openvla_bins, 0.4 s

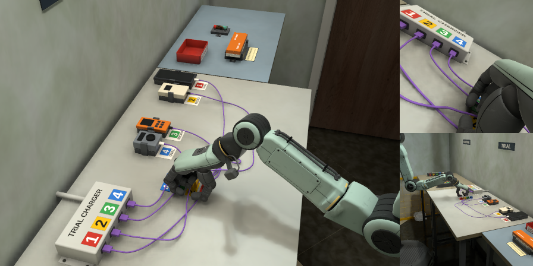R -31 165 1019, -11 83 54, -94 -27 22, 7, tips 22 38 128, 24 75 130, 8 52 89, -13 48 80. Base. Camera 1620, 1 -78 -62

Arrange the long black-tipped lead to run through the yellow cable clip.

128 128 128 128 128 128 1 128 131 128 128 124 128 128 128 128 128 128 128 128 128 128
